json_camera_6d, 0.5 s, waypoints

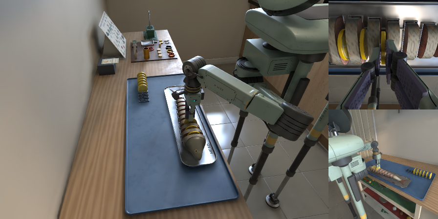R 118 32 921, 2 78 63, -14 -62 77, 7. Base. Camera 700, -2 -78 -63
{"arm": {"position": [0.118, 0.032, 0.921], "rotation": [-0.990, 0.102, -0.094, -0.137, -0.622, 0.771], "gripper": 0.007}, "base": [0.000, 0.000, 0.000]}

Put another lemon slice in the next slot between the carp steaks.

{"arm": {"position": [0.118, 0.040, 0.928], "rotation": [-0.990, 0.102, -0.094, -0.137, -0.622, 0.771], "gripper": 0.008}, "base": [0.000, 0.000, 0.000]}
